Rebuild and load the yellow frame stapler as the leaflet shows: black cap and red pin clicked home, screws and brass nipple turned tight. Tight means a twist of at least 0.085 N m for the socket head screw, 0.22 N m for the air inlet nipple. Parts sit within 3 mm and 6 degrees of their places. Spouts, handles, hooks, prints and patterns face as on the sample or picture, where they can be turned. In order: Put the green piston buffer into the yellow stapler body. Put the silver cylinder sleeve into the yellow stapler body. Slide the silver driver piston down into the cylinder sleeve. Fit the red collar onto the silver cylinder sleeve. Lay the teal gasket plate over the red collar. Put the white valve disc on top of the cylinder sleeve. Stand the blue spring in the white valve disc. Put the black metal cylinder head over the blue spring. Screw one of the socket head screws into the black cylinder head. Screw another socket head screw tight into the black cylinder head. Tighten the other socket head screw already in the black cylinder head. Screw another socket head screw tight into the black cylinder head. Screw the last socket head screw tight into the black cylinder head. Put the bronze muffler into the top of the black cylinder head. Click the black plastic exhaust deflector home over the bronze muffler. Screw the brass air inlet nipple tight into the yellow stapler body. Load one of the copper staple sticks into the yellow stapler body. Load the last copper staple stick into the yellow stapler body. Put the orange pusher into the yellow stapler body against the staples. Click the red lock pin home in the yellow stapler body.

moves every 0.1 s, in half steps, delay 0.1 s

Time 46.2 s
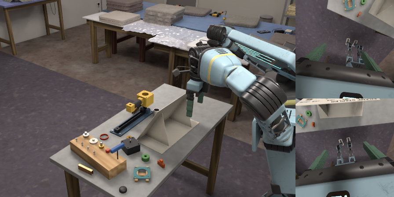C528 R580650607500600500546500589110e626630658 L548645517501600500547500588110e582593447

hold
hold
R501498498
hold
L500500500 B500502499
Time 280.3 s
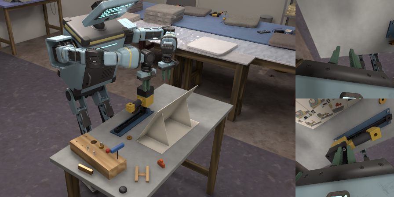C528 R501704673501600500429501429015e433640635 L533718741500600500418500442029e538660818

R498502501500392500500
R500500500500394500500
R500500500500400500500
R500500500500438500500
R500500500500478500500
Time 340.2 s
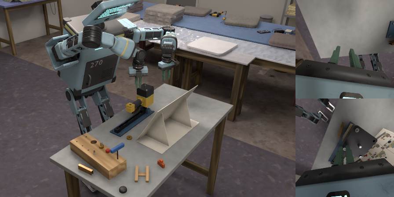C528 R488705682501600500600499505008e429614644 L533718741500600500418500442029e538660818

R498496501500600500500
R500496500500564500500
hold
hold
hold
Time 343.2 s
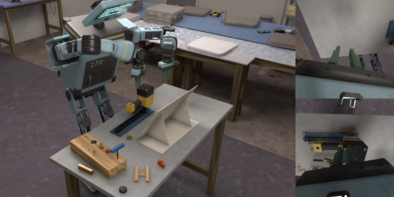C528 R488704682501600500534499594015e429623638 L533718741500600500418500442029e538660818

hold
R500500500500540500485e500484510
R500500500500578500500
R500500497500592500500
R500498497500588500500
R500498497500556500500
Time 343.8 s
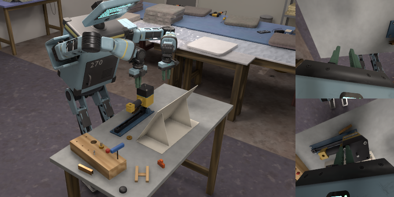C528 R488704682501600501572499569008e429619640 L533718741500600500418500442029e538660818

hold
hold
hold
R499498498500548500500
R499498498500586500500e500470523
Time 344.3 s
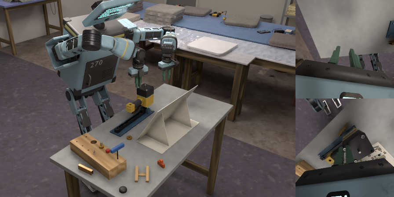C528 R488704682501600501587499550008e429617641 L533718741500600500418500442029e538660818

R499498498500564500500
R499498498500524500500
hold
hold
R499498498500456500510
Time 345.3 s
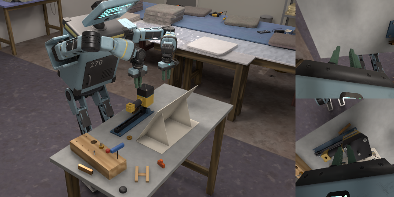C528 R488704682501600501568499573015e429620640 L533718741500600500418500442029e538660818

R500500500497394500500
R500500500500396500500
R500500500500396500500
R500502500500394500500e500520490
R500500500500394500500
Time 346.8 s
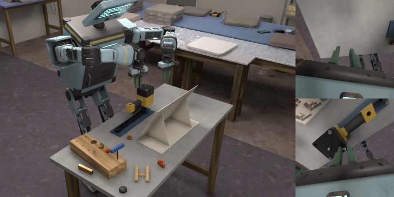C528 R488704682501600501421501439015e429636632 L533718741500600500418500442029e538660818

R500500500500478500500
hold
hold
R500500500500544500485
R500500500500586500500e502484506
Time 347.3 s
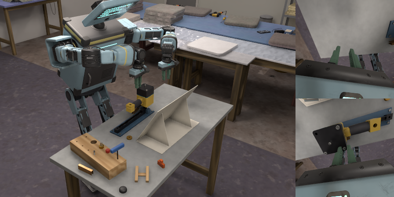C528 R488704682501600501441501420015e429638632 L533718741500600500418500442029e538660818

R499500498500602500500
R498500497500604500500
R498500497500606500500
R498500497501606502500e502480509
R496500498501604502500
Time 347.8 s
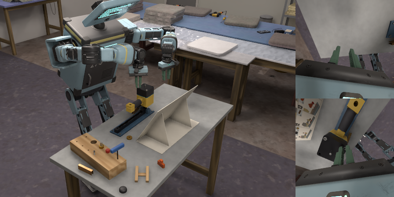C528 R488704682501600501400501496008e429634633 L533718741500600500418500442029e538660818

R497500500500604500500
R497500500500606500500
R497500500501606502500e500476510
R498500501501606502500
R498500501500604500500
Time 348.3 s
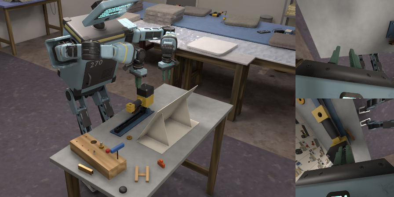C528 R488704682501600501440500580009e429629635 L533718741500600500418500442029e538660818

R500500500500602500500
R500500500500604500500e501476512
R500500500500606500500
R502498499502604499500
R502498499502604499500e499474516
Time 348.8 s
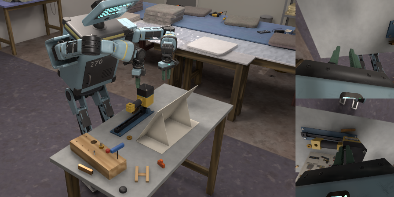C528 R487704682501600500532499595009e429623638 L533718741500600500418500442029e538660818

R500498497500598500500
R499498498500560500500
R499498498500522500500
hold
hold
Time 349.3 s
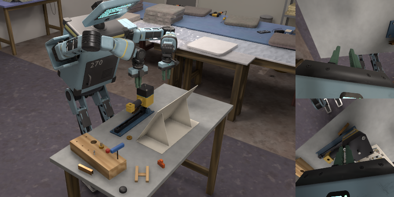C528 R488704682501600501583499556008e429618641 L533718741500600500418500442029e538660818

R499498498500548500500
R499498498500586500500e501472522
R499498498500564500500
R499498498501524502500
hold
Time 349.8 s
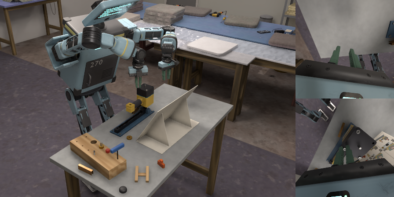C528 R488704682501600500598499519008e429615643 L533718741500600500418500442029e538660818

hold
hold
R499498498497500500514
hold
R499498498500500500500
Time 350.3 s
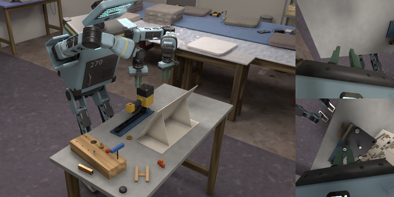C528 R488704682501600500599499517018e429615644 L533718741500600500418500442029e538660818

hold
R500498500
R500486500
R500472500500498500500
R497468492500490500500
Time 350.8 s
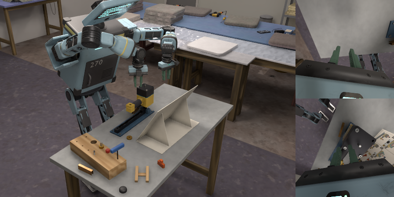C528 R488702682501600501599499517022e429614643 L533718741500600500418500442029e538660818

R492470483500480500500
R485480464500472500500
R479492446500468500500
R471504432498466501500
R467512424498464501500
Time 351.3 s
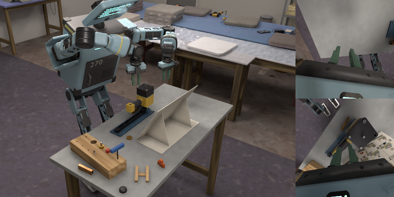C528 R484697673501600501592499539022e422613637 L533718741500600500418500442029e538660818

R467518420500464500500
R467520417500464500500
R466518415500464500500e449524459
R466518415498464501500e448520464
R465518418498462501500e450522468
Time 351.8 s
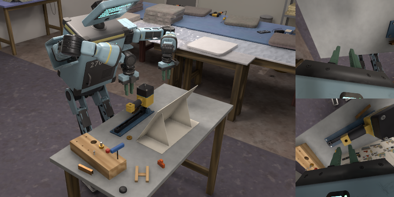C528 R475701650501600501574499567022e408620624 L533718741500600500418500442029e538660818

R465520418500462500500e447528467
R467518417500464500500e452524474
R466520415500464500500
R467516417500462500500
R465520418498462501500
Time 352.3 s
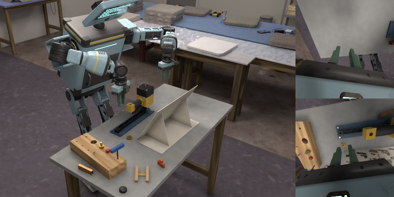C528 R466706628501600501546499589022e394626616 L533718741500600500418500442029e538660818

R465518418498464501500
R465518418500464500500
R465518418500462500500
R467518417500462500500e477518493
R467518417499462498500
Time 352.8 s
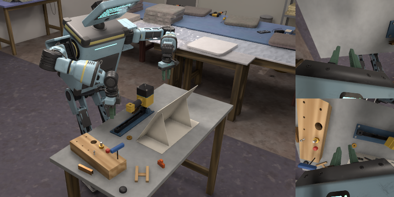C528 R457711605500600501513499599022e383634612 L533718741500600500418500442029e538660818

R467518417499464498500
R465520418498464501500
R465518418498462501500
R465518418500462500500
R465520418500462500500
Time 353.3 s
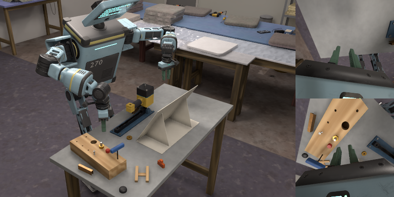C528 R448716582500600500478500598022e378640610 L533718741500600500418500442029e538660818

R468520419499464498500
R469522423497466500500
R474526437498470501500
R482528453500478500500
R491526474500488500500
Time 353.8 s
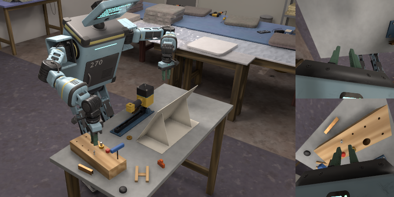C528 R440723562500600500450500586022e381648609 L533718741500600500418500442029e538660818

R496520491
R500510497
hold
hold
hold
hold
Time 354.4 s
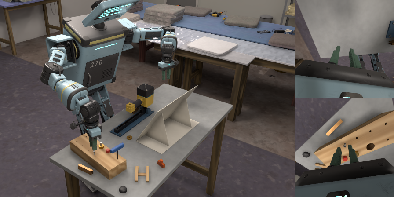C528 R439726560500600500447500585022e383651609 L533718741500600500418500442029e538660818

R501514502
R503526500
R503534500
R500530500
R500518500
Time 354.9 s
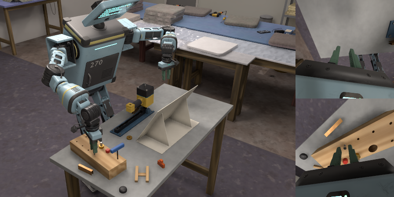C528 R439732560500600500447500585022e384654610 L533718741500600500418500442029e538660818

R500506500
hold
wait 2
R499500498500498500485
hold
hold
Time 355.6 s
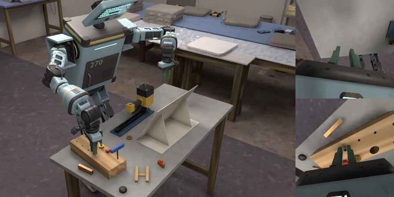C528 R439733560500600500446500584009e384655610 L533718741500600500418500442029e538660818

hold
R501492502e498488501
R501476502500500500497e496478501
R500456500
R498442501
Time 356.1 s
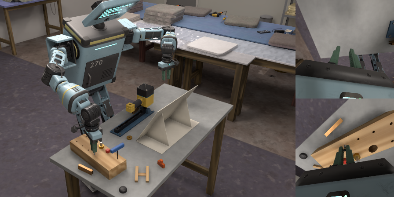C528 R439730560500600500446500584009e384653610 L533718741500600500418500442029e538660818

R501440504500496500500
R507448512500486500500
R515458529500476500500
R525464549500468500500
R534470565500464500500
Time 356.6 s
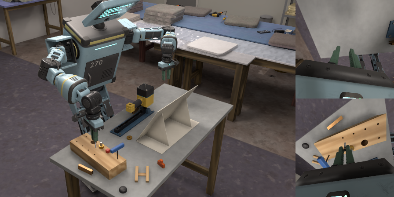C528 R441716565500600500436500577009e380646610 L533718741500600500418500442029e538660818

R541476577500462500500
R543480583500462500500
R543482586500464500500e508478504
R543482586502464499500e516474505
R544480584503462500500e519482505
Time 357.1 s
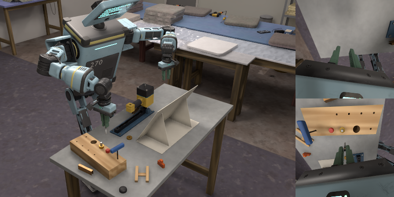C528 R452709586501600499413501550009e379640610 L533718741500600500418500442029e538660818

R544482584501462502500e526488505
R544480584500462500500e528484507
R543482586500462500500e532482509
R543482586500462500500
R542482579502464499500
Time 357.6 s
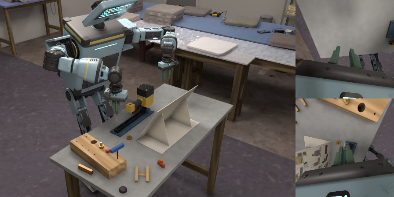C528 R464704610500600499401500515009e386635612 L533718741500600500418500442029e538660818

R536486568502470499500
R526490551500478500500
R517492535500486500500
R509496518500492500500
hold
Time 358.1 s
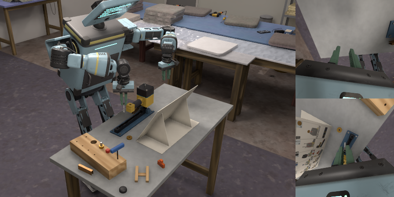C528 R471701624501600499400501493009e395633614 L533718741500600500418500442029e538660818

hold
hold
B501498502
B502494507
B504489515
B507484523
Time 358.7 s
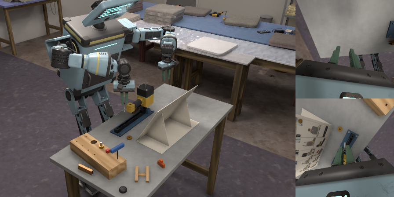C528 R472701625501600499400501492009e396633613 L533718742500600500419500442029e537660818

B510478530
B512473536
B513470540
R499500498 B515468544
B516466547
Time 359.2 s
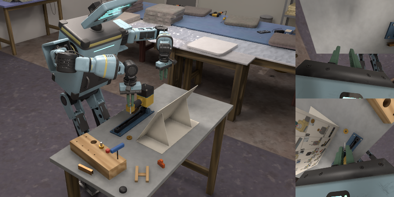C528 R481701620501600499402501480009e407633600 L528718743500600500426500432029e523660820

B516465548
B515466547
B515467545
B514469543
B512472538
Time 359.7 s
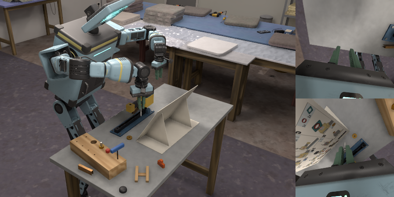C528 R496701615501600500407501463009e426633582 L520718744500600500439500420029e501660819

B510477533
B509481526
B506486519
B503492511
hold
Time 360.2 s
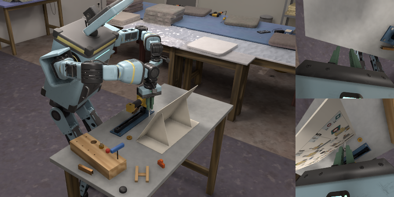C528 R506701613501600500412501452009e441633573 L515718745500600500449500414029e488660817

hold
hold
hold
hold
R500488502500494500500
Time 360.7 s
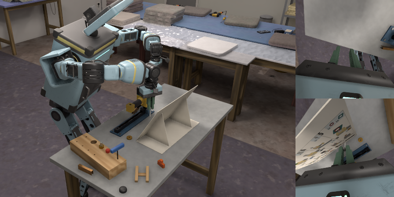C528 R507701613501600500412501452009e441633573 L515718745500600500450500414029e487660817

R500476510500488500500
R501468531500478500500
R503468549500470500500
R505472569500466500500
R504478583500466500500
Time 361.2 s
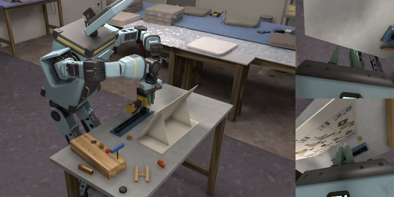C528 R507695619501600500421501439009e443630575 L515718745500600500450500414029e487660817

R504482591500464500500e539488546
R504486591500462500500e541488552
R505486593500462500500e540486557
R505486593500464500500
R505486595500464500500
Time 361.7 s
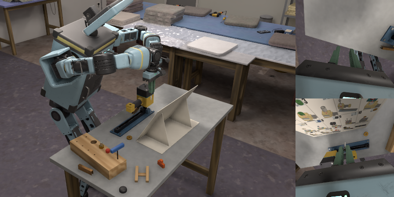C528 R508690643501600500447500415009e454627588 L515718745500600500450500414029e487660817

R505484595502462500500
R503486594502462500500
R504486591500464500500
R504488591500464500500
R503492587500466500500e522500569
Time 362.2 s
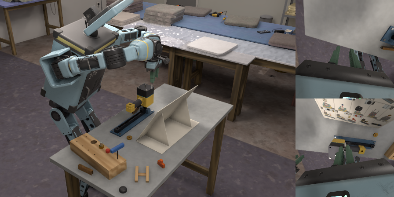C528 R509686669501600500479501402009e463627606 L515718745500600500450500414029e487660817

R503502569500472500500e517504558
R503512551500480500500e512506544
R502518528502490500500
R500518510502496500500
hold
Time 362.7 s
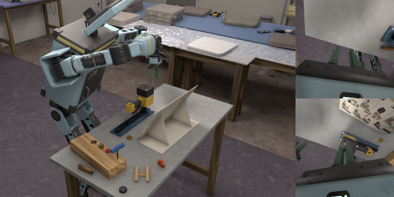C528 R510687686501600501502501400009e468628620 L515718745500600500450500414029e487660817

hold
hold
R500500500
hold
hold
R500510500
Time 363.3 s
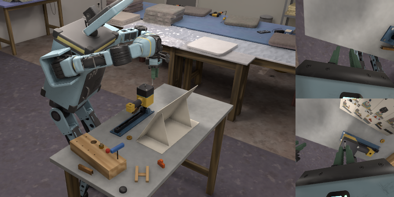C528 R509689686500600501502501400009e468629620 L515718745500600500450500414029e487660817

R498520500502500500500
R498520500
R502514498
R502512500
R500510500
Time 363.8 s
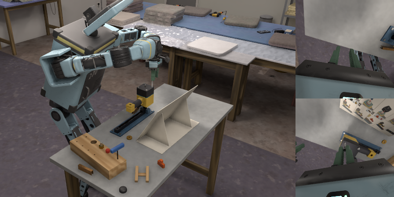C528 R509693686501600502502502400009e469631619 L515718745500600500450500414029e487660817

hold
R500502500
R500500500
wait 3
R500510500
R500522500
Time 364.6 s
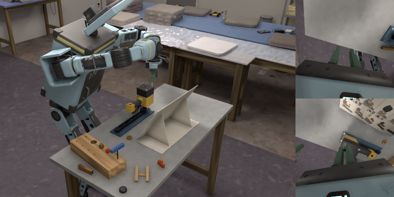C528 R509694686501600502502502400009e469632619 L515718745500600500450500414029e487660817

R500532500
R500534500
R500532500
R500524500
R500518500
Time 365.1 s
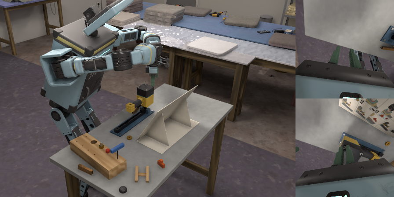C528 R509702686501600502502502400009e470636619 L515718745500600500450500414029e487660817

R500514500
hold
hold
hold
R500504500500546500500
R498504500498590500500e497484507
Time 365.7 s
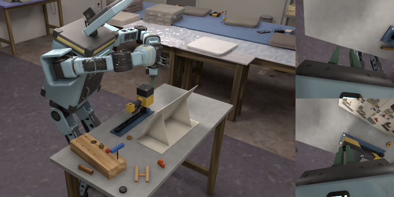C528 R509704686501600502502502400009e470637619 L515718745500600500450500414029e487660817

R498504500500608502500
R498504500500610502500
R498504500500610502500e496478509
R498504502500610502500
R498502502500612500500
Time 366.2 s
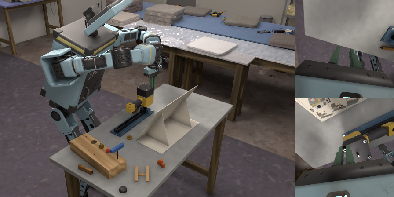C528 R509704686501600501421501439009e469632620 L515718745500600500450500414029e487660817

R499502504500612500500
R501502504502610500500
R501500504502610500500e495476515
R501500504502610500500
R503498503502610500500
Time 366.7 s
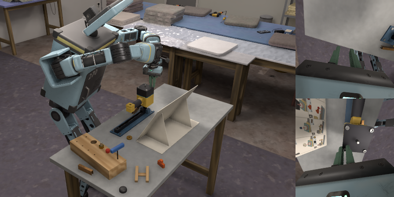C528 R509704685501600500407501537009e468627623 L515718745500600500450500414029e487660817

R503498503502610500500e490470519
R503498503502610500500
R505496503502608500500
R505496503502606500500e496488511
R504496501502606500500e497492505
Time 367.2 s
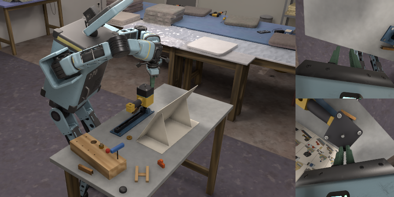C528 R508704686500600500483500599009e466620628 L515718745500600500450500414029e487660817

R504494501502606500500e498496498
R504494501502606498500e500498498
R504494499502606498500e499498496
R504494499502604500500e502502498
R504492499502604500500e500498502
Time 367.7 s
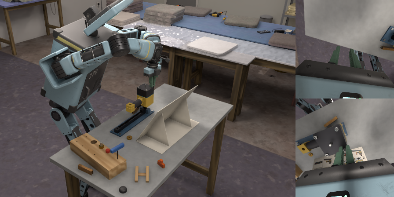C528 R509704686501600501573499569009e466619628 L515718745500600500450500414029e487660817

R504492499500606500500e499500496
R502492498500604500500
R502492498502580500500
R502492498500540500500
hold
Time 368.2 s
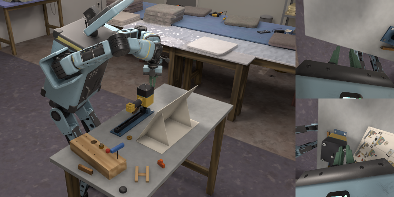C528 R509705686500600501599500485009e465618629 L515718745500600500450500414029e487660817

hold
R502492498500454498506
R502492498498410498500
R498498498498394500500
R498504500498392500500
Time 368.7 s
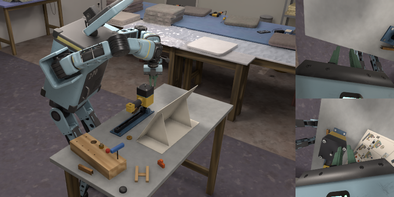C528 R509703686501600501599499512015e466620627 L515718745500600500450500414029e487660817

R500504500498392500500
R500502500500392500500
R500502500500392500500
R500502498500392498500
R500502500500392498500
